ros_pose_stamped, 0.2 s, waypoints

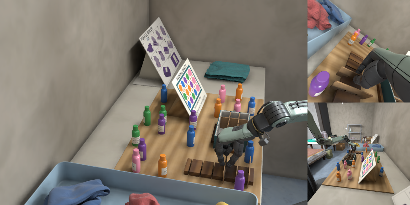R 625 -28 64, 7 -5 -100, 68 -73 9, 0, tips 20 44 149, 22 66 151, 8 52 90, -13 48 80. Base. Camera 1314 937 908, -35 -82 -46, -92 39 0
pose: {position: {x: 0.6250, y: -0.0284, z: 0.0644}, orientation: {x: 0.928, y: 0.369, z: 0.024, w: 0.037}}
gripper: {position: 0.0000}
thumb: {thumb_x: 0.0197, thumb_y: 0.0443, thumb_z: 0.1486}
index: {index_x: 0.0222, index_y: 0.0664, index_z: 0.1508}
middle: {middle_x: 0.0081, middle_y: 0.0523, middle_z: 0.0898}
ring: {ring_x: -0.0133, ring_y: 0.0482, ring_z: 0.0795}
base: {forward: 0.0000, left: 0.0000, turn_left: 0.000}

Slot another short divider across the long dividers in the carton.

pose: {position: {x: 0.6249, y: -0.0283, z: 0.0644}, orientation: {x: 0.928, y: 0.369, z: 0.023, w: 0.037}}
thumb: {thumb_x: 0.0197, thumb_y: 0.0483, thumb_z: 0.1486}
index: {index_x: 0.0229, index_y: 0.0619, index_z: 0.1506}
middle: {middle_x: 0.0080, middle_y: 0.0524, middle_z: 0.0899}
ring: {ring_x: -0.0133, ring_y: 0.0482, ring_z: 0.0796}
